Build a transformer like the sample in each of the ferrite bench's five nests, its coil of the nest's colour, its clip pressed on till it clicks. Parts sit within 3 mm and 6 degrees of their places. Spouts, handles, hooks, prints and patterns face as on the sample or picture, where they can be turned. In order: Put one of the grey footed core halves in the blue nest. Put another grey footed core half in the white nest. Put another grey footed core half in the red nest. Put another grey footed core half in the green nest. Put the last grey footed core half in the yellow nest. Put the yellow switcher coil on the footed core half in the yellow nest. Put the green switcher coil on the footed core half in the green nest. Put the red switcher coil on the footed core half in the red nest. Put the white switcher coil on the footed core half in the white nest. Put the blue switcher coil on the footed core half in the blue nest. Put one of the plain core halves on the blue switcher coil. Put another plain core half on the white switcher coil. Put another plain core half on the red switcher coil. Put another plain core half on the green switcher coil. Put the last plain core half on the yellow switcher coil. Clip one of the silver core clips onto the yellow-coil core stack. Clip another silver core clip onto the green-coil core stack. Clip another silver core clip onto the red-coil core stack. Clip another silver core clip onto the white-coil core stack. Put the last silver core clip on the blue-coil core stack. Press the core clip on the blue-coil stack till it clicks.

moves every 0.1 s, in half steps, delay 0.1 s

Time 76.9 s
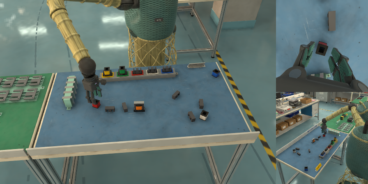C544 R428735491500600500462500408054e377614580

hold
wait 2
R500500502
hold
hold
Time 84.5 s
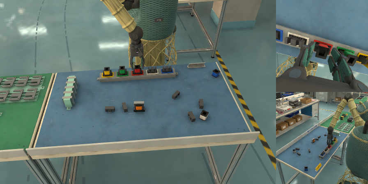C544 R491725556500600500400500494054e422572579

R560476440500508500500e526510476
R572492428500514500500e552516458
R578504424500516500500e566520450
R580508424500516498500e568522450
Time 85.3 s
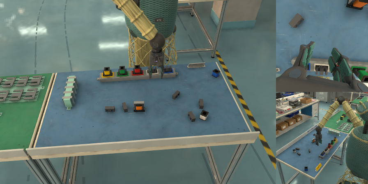C544 R523724524499600501401499516054e447582561

R578508424498516498500e566532462
R578510424498518498500e568536464
R580510424498518500500e568540466
R578508424498518500500
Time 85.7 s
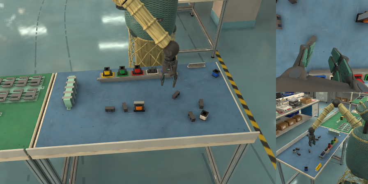C544 R543726505499600501405499531054e462590552

R578508424498516498500
R576508424498516498500
R576510424498518500500e570552474
R578510424498518500500e570558476
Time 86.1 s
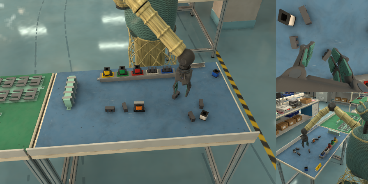C544 R558728490500600501409499541054e477601546

R578510422498516498500e572560478
R578508424498516498500e574562482
R576510424496516500500e578570484
R572518428496512500500
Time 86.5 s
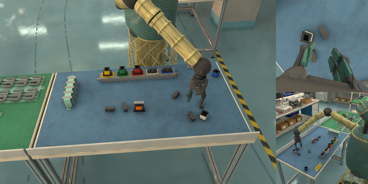C544 R577730472500600501415500553054e494615542

R554524446498508500500
R532524466
R512514484
R502506496
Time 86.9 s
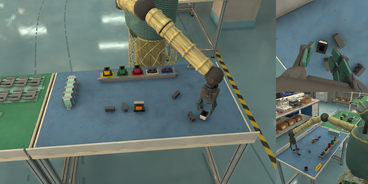C544 R583735465500600501417499555054e504627540

hold
hold
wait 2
R498498498
hold
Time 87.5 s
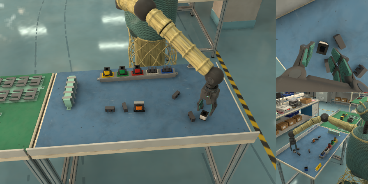C544 R583735465500600500417500555054e504627540

hold
hold
R498512500500498500500
R498524500500496500500
R500528500
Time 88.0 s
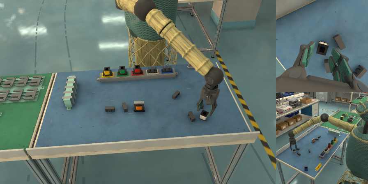C544 R583736465500600500416500554054e504628540

R500526500
R500522502
R500516502
R500510500
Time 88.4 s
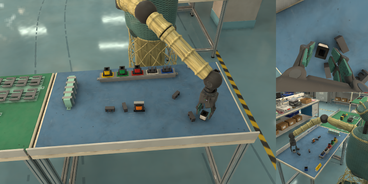C544 R583742465500600500416500554054e504631539

hold
hold
R500500502500500500478
hold
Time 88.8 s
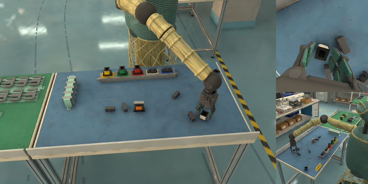C544 R583743465500600500416500554054e505631539

R500500500
hold
R500496500
R500482502
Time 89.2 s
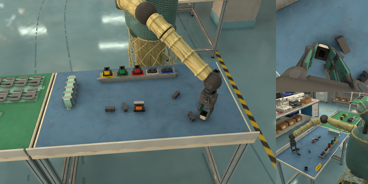C544 R583743465500600500416500554036e505631539

R494464508500500500495e482474502
R478448528498496500500
R462444552500492500500
R450452570502486500500
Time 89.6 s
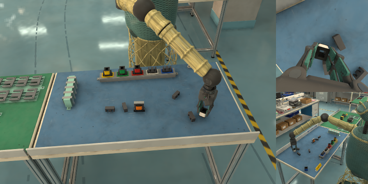C544 R579735469500600499415501552036e498619541

R442468580502484500500e430422516
R438480582502482500500e428430518
R438486584502482500500e434438520
R438488588502482502500e438442522
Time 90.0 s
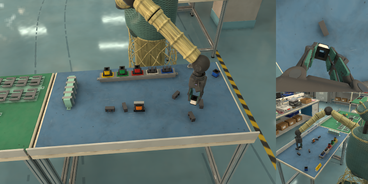C544 R567728486501600499409501541036e483603546

R438488588502482502500e440446524
R438490586502482502500e442450526
R436490584502482500500
R436490584502482500500
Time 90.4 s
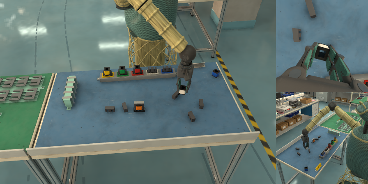C544 R553726505500600499404501528036e470590552

R438490586502482502500e446458530
R438490586502482502500e448462530
R436490586502482502500e448462534
R438490586502482500500e448464534
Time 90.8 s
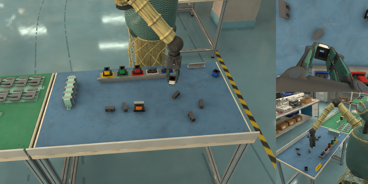C544 R539724524500600499401501515036e458581559

R438490586502482500500e450466536
R438490584502482502500e452466538
R438490584502482502500e452470538
R438494586500484502500e456470538
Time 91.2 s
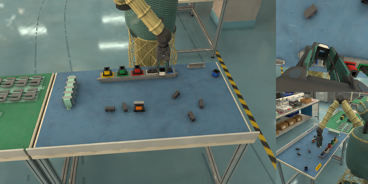C544 R525722543501600500400501501036e448573568

R440498580500488502500
R456508560502492500500
R474516536
R488514516
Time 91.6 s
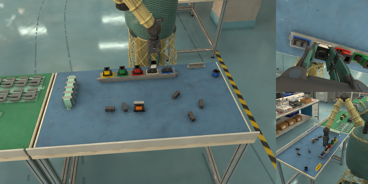C544 R514722558501600499400501493036e443569573

hold
hold
hold
hold
